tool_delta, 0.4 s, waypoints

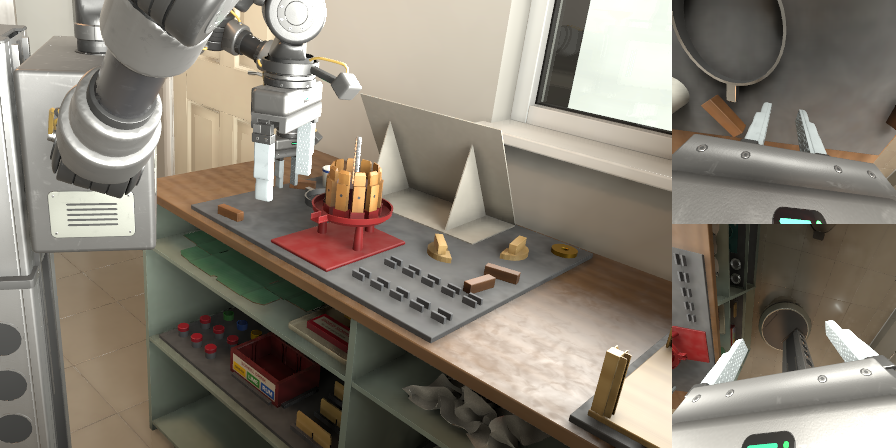R -46 270 813, 0 100 0, -36 0 -93, 110. L -85 540 1589, 0 100 0, -76 0 -65, 35. Base. Camera 598, 3 38 93, 100 -8 0

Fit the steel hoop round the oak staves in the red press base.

R501500500 L503442503500500500500 B500500500
